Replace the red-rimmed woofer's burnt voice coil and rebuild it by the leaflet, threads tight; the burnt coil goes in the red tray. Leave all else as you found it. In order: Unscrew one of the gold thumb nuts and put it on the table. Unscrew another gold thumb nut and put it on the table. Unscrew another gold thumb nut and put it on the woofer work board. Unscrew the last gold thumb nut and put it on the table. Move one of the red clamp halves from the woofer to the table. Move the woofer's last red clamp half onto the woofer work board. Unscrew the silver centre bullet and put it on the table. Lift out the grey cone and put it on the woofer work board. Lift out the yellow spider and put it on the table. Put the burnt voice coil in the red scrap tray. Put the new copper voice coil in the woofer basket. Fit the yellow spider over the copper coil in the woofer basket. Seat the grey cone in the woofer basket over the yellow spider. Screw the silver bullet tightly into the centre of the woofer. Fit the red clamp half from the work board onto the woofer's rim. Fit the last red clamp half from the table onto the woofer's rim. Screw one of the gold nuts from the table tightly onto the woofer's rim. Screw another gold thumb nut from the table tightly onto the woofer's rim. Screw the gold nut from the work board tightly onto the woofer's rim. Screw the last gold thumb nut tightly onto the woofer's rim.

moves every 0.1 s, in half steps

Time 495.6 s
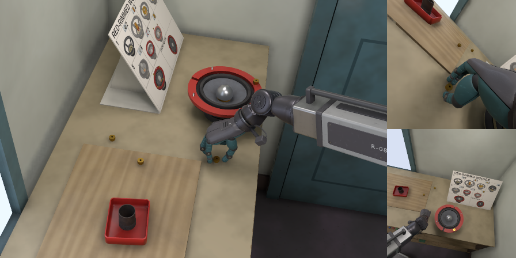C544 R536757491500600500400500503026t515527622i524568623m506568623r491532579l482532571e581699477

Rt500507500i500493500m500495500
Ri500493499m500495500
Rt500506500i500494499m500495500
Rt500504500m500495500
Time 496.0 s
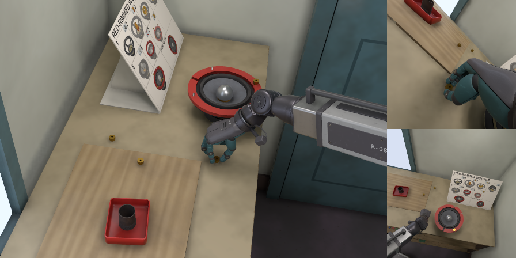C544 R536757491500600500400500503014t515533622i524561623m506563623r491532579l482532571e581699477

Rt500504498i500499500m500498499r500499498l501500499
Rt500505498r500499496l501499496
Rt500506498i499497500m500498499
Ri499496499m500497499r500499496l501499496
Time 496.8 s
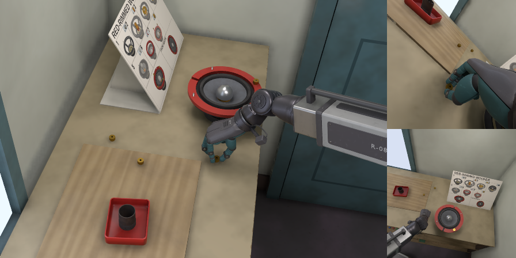C544 R536757491500600500400500503011t515534622i523561622m506562623r492530572l483531563e581699477

R499452502
R499432502r500500497
R499418502m500497499r500500497l501500500
R497412501t501506498i500496499l501500499
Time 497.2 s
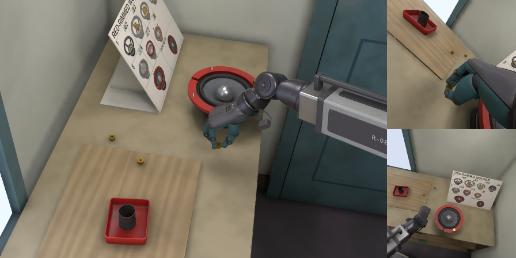C544 R536740491500600500400500503011t515535622i523561622m507561623r492529569l483531561e582687477

R496414505500498500500t501507498m500496499r500500497
R488424521500484500500r500500497l501500499
R477436542498466499500r500500497
R464464569498446499500r500500497
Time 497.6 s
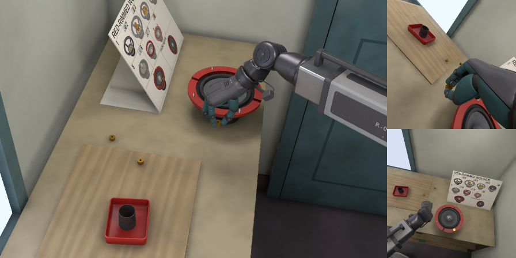C544 R533725497500600500401500485011t515535622i524560622m507561623r492529567l483531559e579674483

R454492591498430499500
R454504600498422499500
R458504602497424501500
R461502599497426501500
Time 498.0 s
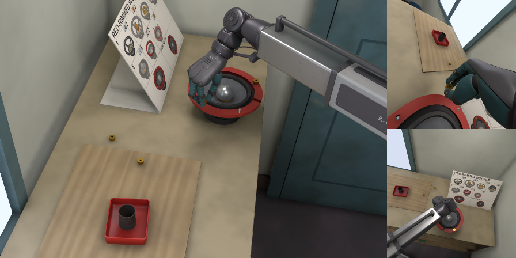C544 R525725515500600500420500439011t515535622i524560622m507561623r492529567l483531559e561673516

R466502594500432500500
R472502576500446500500
R480502555500464500500
R491500529501482498500
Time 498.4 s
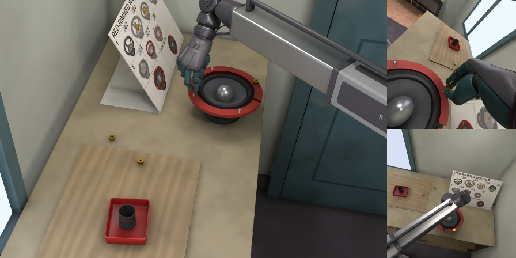C544 R519726533500600499453500412011t515535622i524560622m507561623r492529567l483531559e545674539

hold
hold
R498500499
R498504499
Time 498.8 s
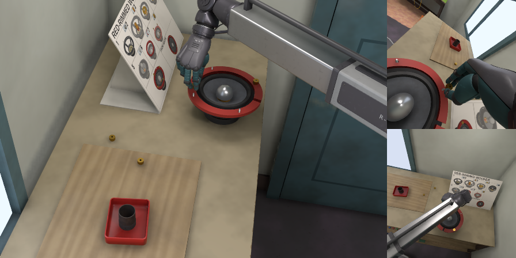C544 R519725533501600500454500411011t515535622i524560622m507561623r492529567l483531559e543674540

R496516498
R495528496
R495530496
R498522499
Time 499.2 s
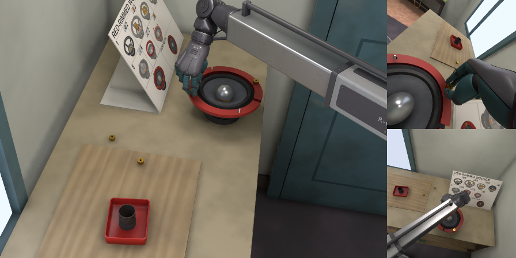C544 R518730533501600500454500411011t515535622i524560622m507561623r492529567l483531559e543678539

R500512500
hold
hold
Rt500504499i499497500m499498499
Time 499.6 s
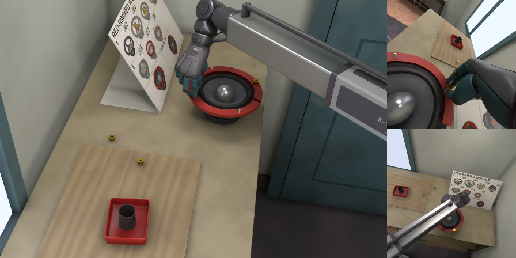C544 R518732533501600500454500411010t516535622i524560622m507561623r492529567l483531559e543680539

Rt501506498m499497499r499500500l500500502
R498504499500498500500t501511496i498494499m499495498
R498508499500502500500t501515494i498492498m500493497r500500498l501500500
R498506499500540500500t501516494m500494497r500500497l501500499
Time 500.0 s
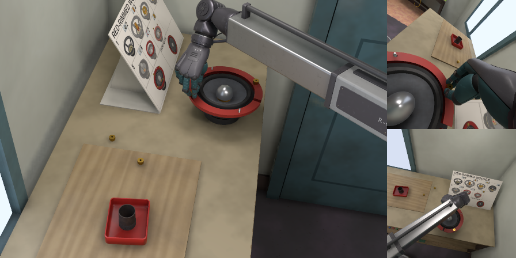C544 R518733533501600500450500413009t516535622i523559622m506559622r492529567l483531560e543680539

R498504499502582501500t501517494i499492498r500500496l501500498
R498504499502602501500t501518493
R498502499502608501500i499492498m500495498r500500497
R498502499502606501500t501517493i499493498
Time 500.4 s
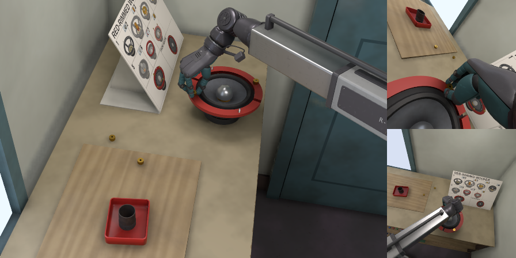C544 R518733533501600500404501471008t516535622i524558622m506559622r492529565l483531557e557680527

R498504499502608501500t501515494i499494498m500496498
R498504499502608501500t501513495i499496499m500497499
R498502499504606502500t501512496m500498499
R500502500504606500500t501511496i499497499
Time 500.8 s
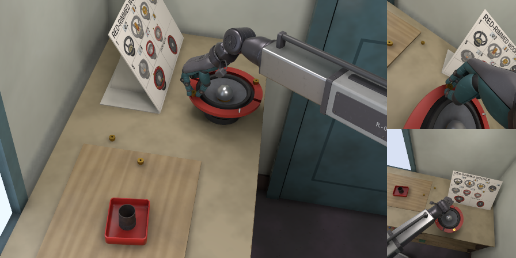C544 R518733532501600499408501539009t515535622i524558622m506560622r492529565l483531557e562680507

R498502499503606499500
R497502501504606500500m500496499
R499502502504608500500t502512495i498494498m500495498
R499502502503608499500t502514495i498493498m500494498
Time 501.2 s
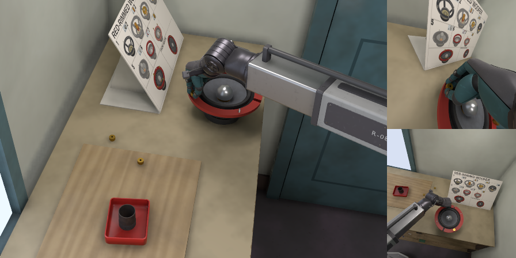C544 R518733532499600499473501596009t515536621i524560622m506560622r492529565l483531557e551680492

R498502504503606499500
R498502504504606497500t502518493i498489497m499491497
R499502502502608496500t502520492
R499502502501606498500t502521491m500492496
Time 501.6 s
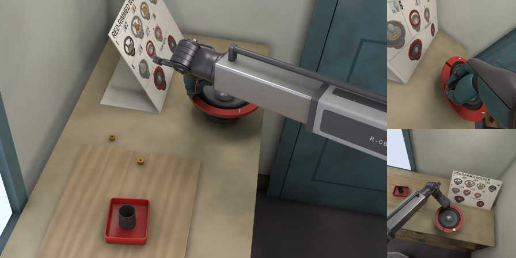C544 R518733532499600499550501587008t515536622i524559622m505559622r492529565l483531557e531680491

R499504502501608498500t502518492i498491497
R499504502501606498500t501515494i498493498m500495497l501500500
R499502502499598497500t501510496i499495498m500496498l500501500
R499502502497562496500t500503499i500498500m500498500r500500499l500501500
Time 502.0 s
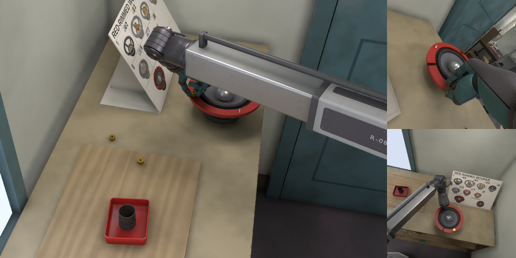C544 R518733532499600500595500531009t515536621i524560622m506560622r492529564l483531557e514680503

Rt500499500i500499500m500499500r500500501l500500501
Rm500499500r500500501
R500502500500500500500t500499500i499500500m500500499
Rt500499500i500501500m500501500
Rt500497500i500503501m500503500r500500499
Rt500494500i500507500m500507500r500500503l500500504
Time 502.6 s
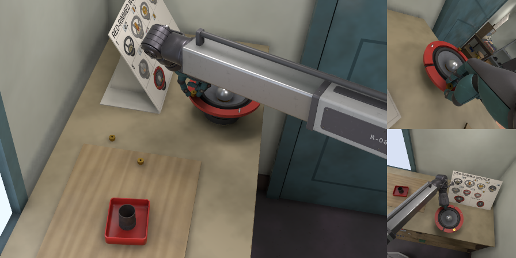C544 R518733532500600500596500527014t515533622i524562623m506562622r493529565l483531558e512681506

Rt500495500i499507500m500507500l500501505
Rt500497500i500504500m500503500r499502509l500500505
R501500503500492500500l500501508
R501498503500456500500i500499499r499501506l500501505
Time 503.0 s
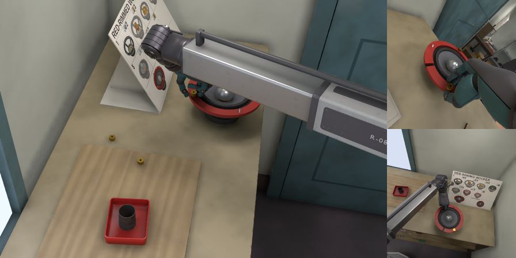C544 R518733532500600500595500530024t515528622i524567623m506567622r492530573l482531564e512681506

R500496500500418500500i500499500r499501505l500501506
R501494498500400500500l500501502
R501496498500394500500r500501502l500501502
R501498498500392500500l500501502
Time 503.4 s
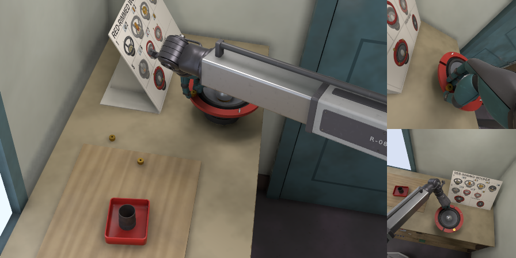C544 R518733532500600499555500583023t515528622i524566623m506567622r491531578l482532568e526680493

R503498499500392500500
R503498499499394502500
R502500501499394502500l500500501
R502500501499394502500l500500501
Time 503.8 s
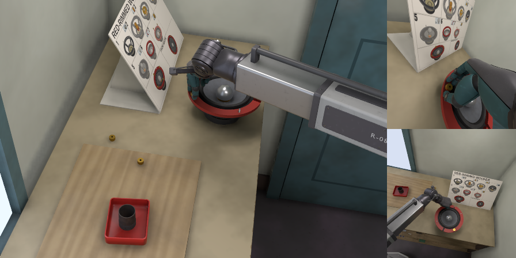C544 R518732532501600499488501599023t515528622i524566623m506567622r491531578l482533570e546679490

R502498501498394504500
R502498501498394504500
R501498503498394504500
R500500504498392504500
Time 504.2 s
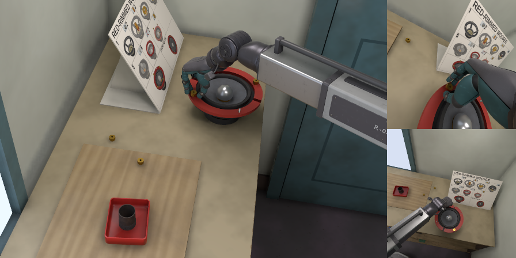C544 R518732532502600500421502561023t515528622i524566623m506567622r491531578l482532570e560679502

R498502504498394504500
R499502502496392503500
R499500502495394502500
R498500504496394500500
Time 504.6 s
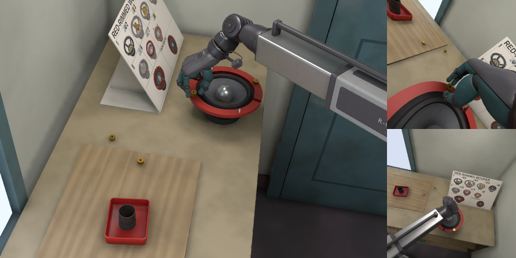C544 R518732532501600501403501477023t515528622i524566623m506567622r491531578l482532570e560679522

R498502504497394501500
R498502504496394500500
R499500502496402500500
R499498502496438498500
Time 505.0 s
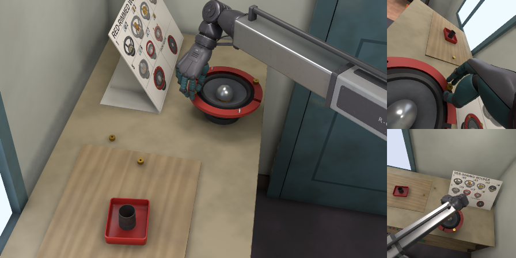C544 R518733533499600501447500415023t515528622i524566623m506567622r491531578l482532570e545680538

R499498502498478499500
hold
hold
Rt500501500i500497499
Rt500504500i500493499m500496500
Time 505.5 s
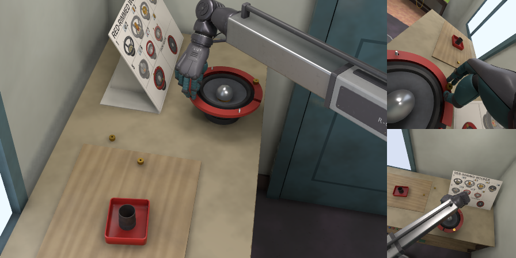C544 R518733533500600500456500410023t515528622i524566623m506567622r491531578l482532570e543680540

Ri500494499
Rt500504500i500497500
Rt500504500i500503500m500496500
Rt500504500
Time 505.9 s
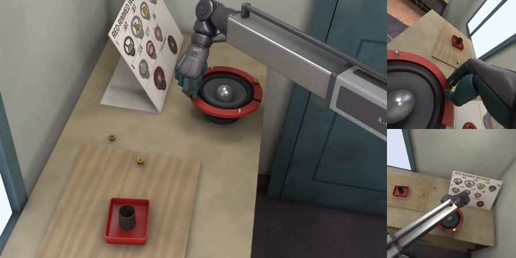C544 R518733533500600500456500410014t515533622i524562623m506563622r491531578l482532570e543680540

Rt500499500i500501500m500501500
Rt501508497i499495499m500498499r500499498l501500499
Rt502514494i499491498m500494497r500499496l501499496
Rt501513495m500494498l502499496
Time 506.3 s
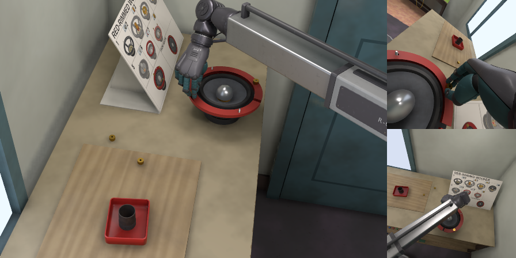C544 R518733533500600500456500410010t515536621i524561623m506560622r492531576l482532568e543680540

R498500499500506500500t501512495i499493498r500499496l502499496
R499500497501544498500t502513495i499493498m499495498r500499496l502500496
R499500497501584498500t502514495r500499496l501499496
R501498498502602501500t502515494i498493498m500495498r500499496l501499496
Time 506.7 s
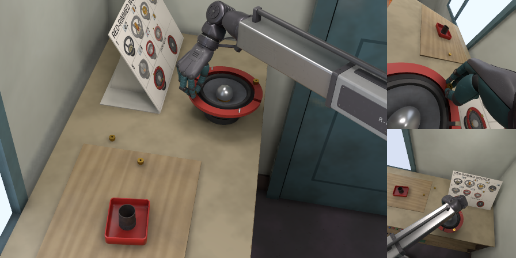C544 R518733533501600500423501436009t515535621i524560622m506559621r492530572l484531563e550680535

R501498498502606501500t503518493i498492498m500494498r500499496l500499496
R499500497502606501500t503520492i498491498m500493497r500499496
R499500497502606501500r500499496l500500498
R499498497502606501500t503520491i498490497m500492497r500499496l500501498
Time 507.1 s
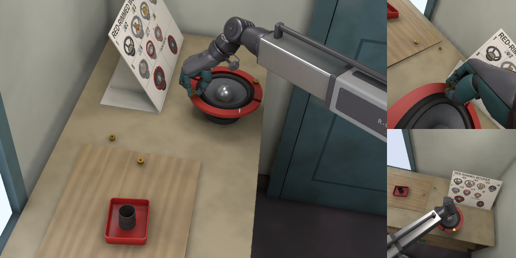C544 R519733533501600499400501501008t515536621i524560622m506559622r492528569l483530559e561680517

R498500499504606502500r500500496
R498500499504606500500
R496498498503604499500
R496498498503606499500t503519492i498489497m499491496r500500497
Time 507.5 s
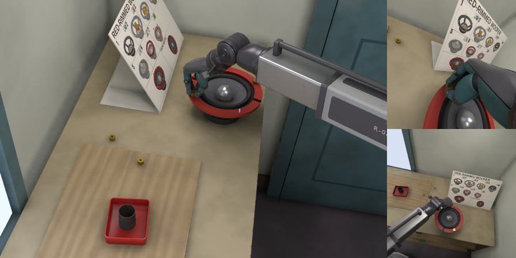C544 R518733532500600498437502578008t515537621i523560622m506560622r492528566l483531557e558679498

R497500501505606498500
R497500501505608498500
R496498503503606499500
R496498503503606499500t502518492i498490497m500492496r500501498
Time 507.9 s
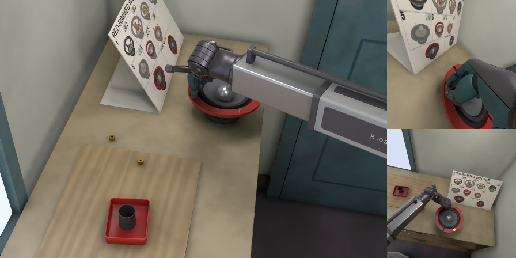C544 R518733532499600499512501599008t515536621i523560622m506559622r492528564l483531557e542680489

R498500504502606496500
R498500504502606496500t502517493i499491498m500494497
R498500504502606496500t502518492m500493497
R499500502499606497500t503519491i499490497
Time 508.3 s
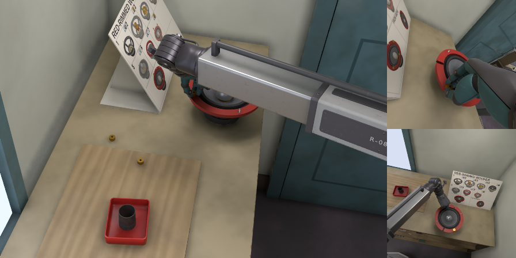C544 R518733532499600500579501561008t515536621i524559622m506559622r492529564l483531557e521680496

R499500502499600497500t502515494i498493498m500494497
R499500502499562497500t501505498i499498499m500498499r500500499l501500500
R501500503499522497500t500499500i499500500m499500500r500499500l501500500
Ri500501500m500501500r499500500l500500501
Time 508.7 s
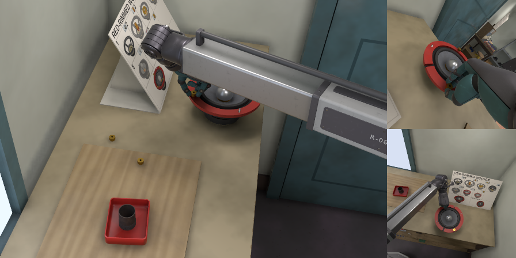C544 R518733532500600500596500527011t515535621i524561622m505560622r493528564l483531556e512681506

R499500502t500499500r500501500l500500501
Ri500501500m500501500r500501500
Rt500497500i500503501m500503500
Rt500494500i500506500m500506500r500500503l500500504
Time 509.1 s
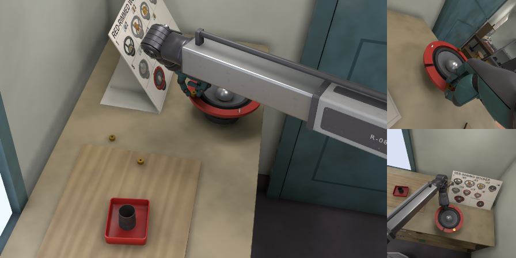C544 R518733532500600500596500527015t515533621i524563623m505562622r493529565l483531557e512681506

Ri500505500m501506500r499501507
Ri500502500l500500509
R500498500500492500500t500499501m500500501r499500503l500500505
R500498500499456502500m500499501r500501503l500500506
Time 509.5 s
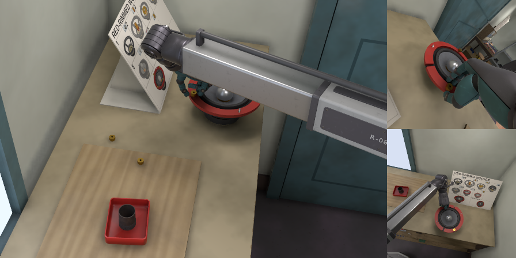C544 R518733532501600500596500529024t514528621i524567623m506567622r492530572l483531564e512681506

R500498500499416502500r500501503l500500505
R503498499500398500500
R503498499500394500500r499501503
R501498498500394500500l500501502
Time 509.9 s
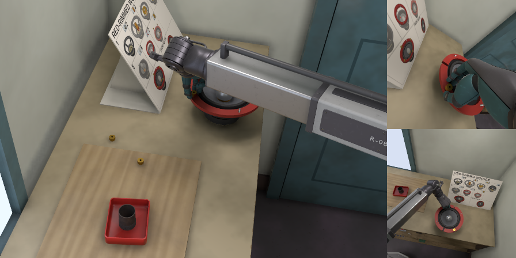C544 R518733532500600499554501584023t514528622i524567623m506566623r492531576l482531568e526680493

R503498499502396501500r500500502
R502500501501394503500
R502500501499392502500r500500501l500501502
R502498501499396502500
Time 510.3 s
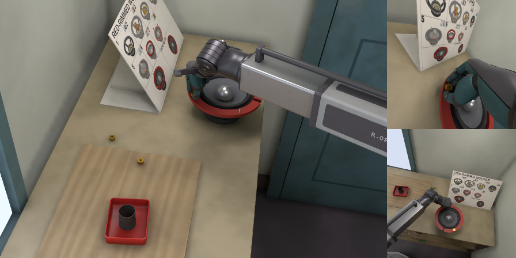C544 R518732532501600499468501595023t514529622i524567623m506566623r491531578l482532570e547679490

R502498501499394502500
R502500501498394504500
R499500502498394504500
R499500502498394504500
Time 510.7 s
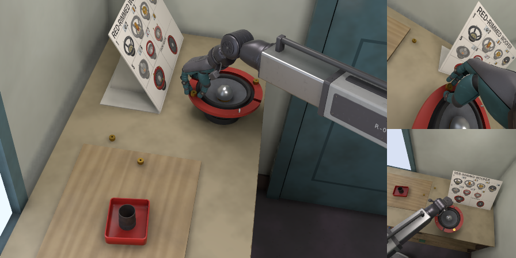C544 R518732532502600501410501544023t514529622i524567623m506566623r491532578l482532571e560679502

R499500502496394503500
R498500504496394503500
R498502504496394503500
R498502504497394501500
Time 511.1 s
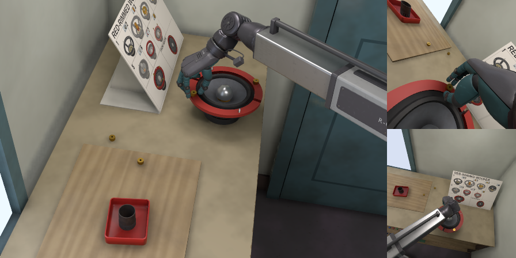C544 R518732532500600501406501466023t514529622i524567623m506566623r491532579l482532571e560680522

R498502504496394500500
R499500502496396500500
R499500502496402498500
R499500502496438498500
